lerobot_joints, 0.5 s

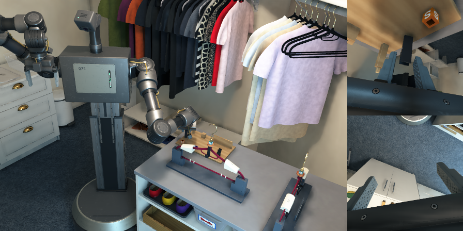R joints 143 32 -89 128 -83 53 -170, 336 -191 510, 0 0 -100, 0 100 0, 110. L joints 59 8 113 127 64 -11 -46, 37 518 71, -61 6 -79, -10 -100 0, 32. Torso joints 802. Base. Camera 1628 329 1111, -86 6 -51, 4 100 4
{"right_j1.pos": 142.7, "right_j2.pos": 32.2, "right_j3.pos": -88.7, "right_j4.pos": 127.9, "right_j5.pos": -83.3, "right_j6.pos": 53.0, "right_j7.pos": -170.4, "right_grip.pos": 100, "left_j1.pos": 58.9, "left_j2.pos": 8.0, "left_j3.pos": 113.3, "left_j4.pos": 127.0, "left_j5.pos": 63.8, "left_j6.pos": -11.1, "left_j7.pos": -45.8, "left_grip.pos": 29, "t1.pos": 802.3, "forward.pos": 0.0, "left.pos": 0.0, "turn_left.pos": 0.0}

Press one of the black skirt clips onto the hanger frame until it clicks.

{"right_j1.pos": 142.7, "right_j2.pos": 32.2, "right_j3.pos": -88.7, "right_j4.pos": 127.9, "right_j5.pos": -83.3, "right_j6.pos": 53.0, "right_j7.pos": -170.3, "right_grip.pos": 100, "left_j1.pos": 58.5, "left_j2.pos": 7.9, "left_j3.pos": 113.6, "left_j4.pos": 126.7, "left_j5.pos": 63.8, "left_j6.pos": -11.4, "left_j7.pos": -45.5, "left_grip.pos": 1, "t1.pos": 802.3, "forward.pos": 0.2, "left.pos": 0.0, "turn_left.pos": 0.0}
